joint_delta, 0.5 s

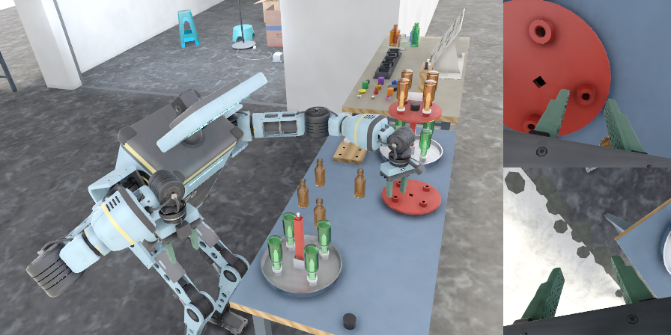R joints 146 69 -79 131 118 -108 82, 348 -298 224, 1 0 -100, 25 97 0, 60. L joints 125 34 -90 42 -90 91 -27, 681 400 68, 0 -1 -100, -57 -82 0, 45. Torso joints 309. Base. Camera 1033 -815 995, -53 65 -54, 81 57 -11

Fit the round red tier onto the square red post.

L475502500502497474500500 B500500500
